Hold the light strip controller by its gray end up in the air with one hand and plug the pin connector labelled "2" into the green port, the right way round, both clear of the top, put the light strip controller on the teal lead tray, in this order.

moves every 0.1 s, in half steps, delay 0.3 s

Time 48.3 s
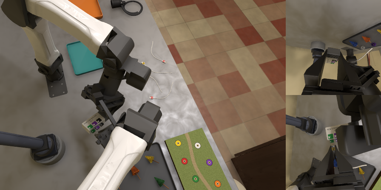C564 R474656289457589513561518577010 L479662307463576446573488433035

R477480516510500513500 L541482470483496484500
R475478520511500514500 L549480465480496482500
L551480464479496480500
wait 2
R471478518509498515500 L557480467479496478500
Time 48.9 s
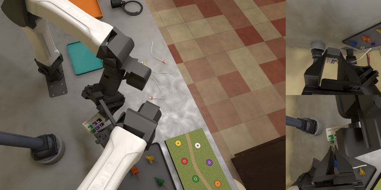C564 R473656289456589514562518577010 L480662307464576446573487433035

R467478518509496515500 L568478465479496473500
R459474525513496518500 L580474458475496466500
R453468534518494522500 L593466448469496460500
R446460545525494525500 L602458437461496456500
R440452555531494528500 L614448426455496450500
R437446562535492530500 L620444420452496448500
R435442566539492533500 L625440414448496445500
R434438568540492534500 L631436411447496444500
R434436568542492535500 L633434407446496442500
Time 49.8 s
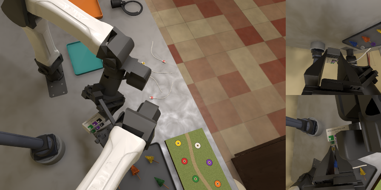C564 R473656290456589514562518576010 L480662307464576445573487433035

R437434569
hold
hold
R436430572548488536500 L640428403441498438500
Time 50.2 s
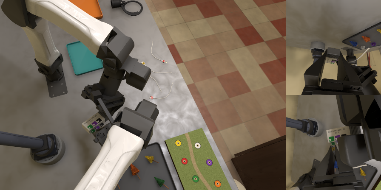C564 R472656291456589514562518576010 L480662306464575445573487433035

R435426575551486537500 L645422400437498435500
R435422577553488538500 L646420397
R435418582553490540500 L647418396435496436500
R435418582553492540500
L647418396435494436500
R435418582553490540500 L648418393
R434418580555488539500
R434418580555486539500 L650416392434496435500
R434418580556486538500
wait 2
R449440562542490531500 L619440415448496450500
R465458542529494520500 L590462436461494463500
R477472528518496515500 L564474456473496475500
R487484517510498508500 L542486472483496484500
R493488511508500505500 L528490481488496491500
R495492508505500504500 L518494487491498494500
R495492508 L516494488492498495500
hold
R496492509
hold
R495492508
R498494504504500502500 L511496491493498497500
R498496501501500502510 L507496496496498498500
R499496498500500500507
hold
R500496496501498502500
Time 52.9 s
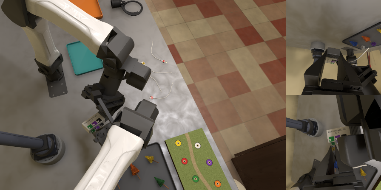C564 R472656290456589514562519576012 L480662307463576446573487433035

R502496492499498503500 L504496495497498499500
R505496490
R505496490
hold
R503496493
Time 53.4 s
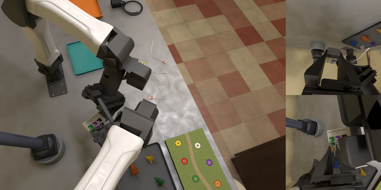C564 R472656290456589513562519576017 L480662307464576446573487433035

hold
hold
hold
R505496501503500501500
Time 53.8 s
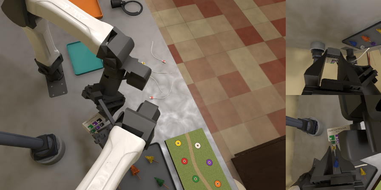C564 R473656289456589513562520576017 L480662307464576446573487433035

R509498504506500499483 L504498495
hold
R508498505
L503498498
R503496505 L507496496496498498500
R497490511508498502500 L522490486490498492500
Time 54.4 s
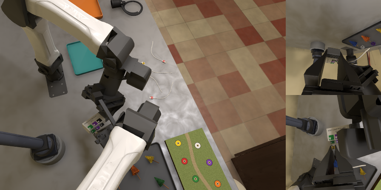C564 R473656289456589513562519576010 L480662307464576446573487433035

R491484520513498506500 L542484472483496484500
R477478531517498513500 L561474458475496475500
R465470542520498518500 L579466445466494467500
R459464548525498522500 L593456434460494461500
R453456554529498524500 L608448424453494454500
R448450560532496530500 L615442420451494450500
R444446562536494532500 L622438416449494447500
R443444563 L623436413
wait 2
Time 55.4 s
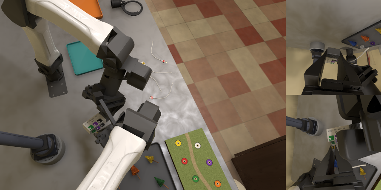C564 R473656290456589514562519576010 L481662306465575445573485433035

R458458547529494524500 L598452431458494458500
R472472531519496516500 L574466448470496469500
R485482518511498510500 L546480467480496482500
R495492508504500502500 L518492487491498494500
R503498498499500498500 L494498501499500503500
R510502489495502496500 L477502512506500510500
R510502489494502494500 L473502514509500511500
L476502510506500510500
R503498498499500498500 L494498501500498504500
R499494505503498501500 L509494492496498498500
R497492507 L513494490493498497500
L513494490
hold
R499492505503500501500 L510494489493498497500
hold
hold
R499492505503500501511
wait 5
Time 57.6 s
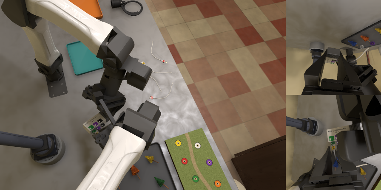C564 R473656289456589513562519576021 L481662306464576445573485433035

R507490503 L503494498497498499500
R512484500500498500500 L501496502
R520476495499498498500 L503498505499496498500
R528468492498496497510 L506500510501494497500
R533470496500496493500 L512500523502488496500
R534478502502494492513 L517500543503480498500
R530492510504492488500 L523500580506466499500
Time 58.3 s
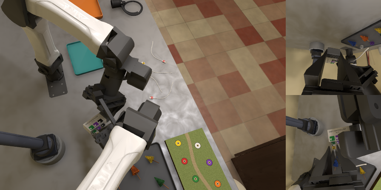C564 R474654289456589514562519576021 L481662306465576445573485433035

R525502518506490487500 L526498615508452498500
R518508517 L524496647511438498500
R514508515504492491500 L518496667513428499500
L503500674515424502500
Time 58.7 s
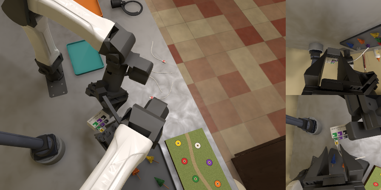C564 R478650290459590515562515577038 L483663312469576443578487439035

R510502513 L488504676516420504500
L468512674516416507500
L449516670515414509500
L432518661513412511500
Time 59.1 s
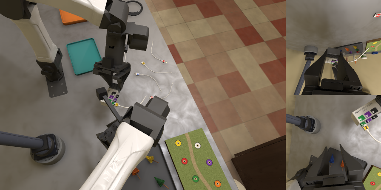C564 R478651290461591514560514579038 L487662335490579439594488469035

L419520651513410513500
L403522637513410513500
L389524622511408514500
L378524603509408515500
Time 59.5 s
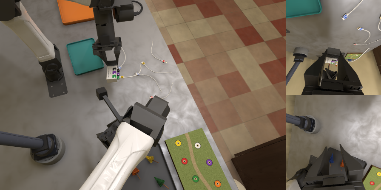C564 R479651290461591515560513579038 L481664360512582444599493511035

L372526585508408516500
L371528565506412517500
L374534547504416518500
L382544530500428519500
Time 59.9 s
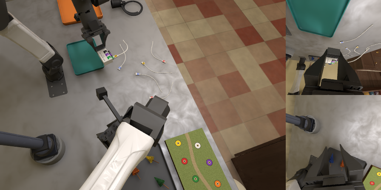C564 R479651290461591515560513579038 L466667378531585458584496553035

L394554518498442515500
L415562510496460512500
L436564506496478509500
L459554506
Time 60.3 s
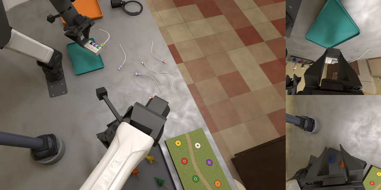C564 R479651290461591515560513579038 L449671386540588474556499583035

L476542510
hold
L492518510
hold
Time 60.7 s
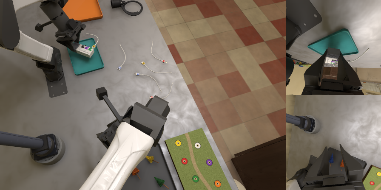C564 R479651291461591515560513579038 L440679386540589477541505591035

hold
hold
hold
L496516498
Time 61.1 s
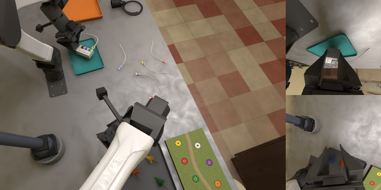C564 R479651291461591515560513579038 L439681387540589478543503590035

L496522498500500504500
L498532497
L501536497500500507500
L502534499
L502530499
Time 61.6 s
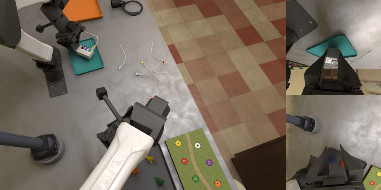C564 R479651291461591515560513579038 L439682387540589478543503590035

hold
hold
L500508500500500500500
L502500499501500497515
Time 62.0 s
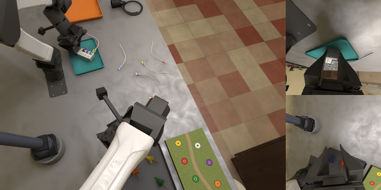C564 R479651291461591515560513579038 L440685387538590478544504590035

L502498499
hold
hold
hold
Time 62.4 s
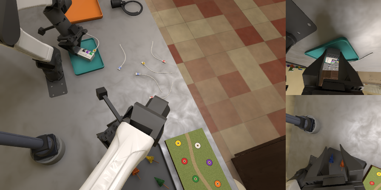C564 R479651291461591515560513579038 L440685387538590478543504590049

L505496504
L507490507503500498503
L511470514504500495500
L516446523506500494508
L521412539509498492500
L524388551513498490510
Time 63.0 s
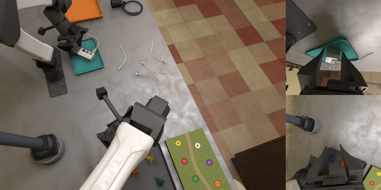C564 R479651291461591515560513579038 L440685387538590478543504590053

L525382553513498490500
L524390546511500491503
L519414528
L516440514498500497500
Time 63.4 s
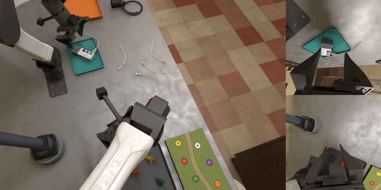C564 R479651291461591515560513579038 L442675394540590484543497590071

L512464500
hold
hold
hold
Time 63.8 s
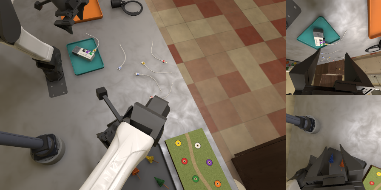C564 R479651291461591515560513579038 L444662400542590490543490590074

hold
L509492499498498497500
L509492499
hold
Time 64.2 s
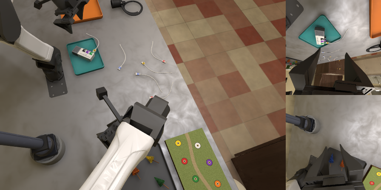C564 R479651291461591515560513579038 L444662399542590488543492590074

hold
hold
hold
hold
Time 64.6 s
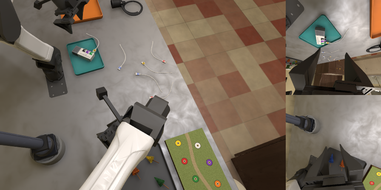C564 R479651291461591515560513579038 L444662399542590488543492590074

hold
hold
hold
hold
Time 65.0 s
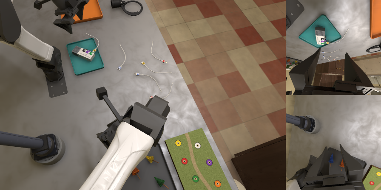C564 R479651291461591515560513579038 L444661399542590488543492590074

done
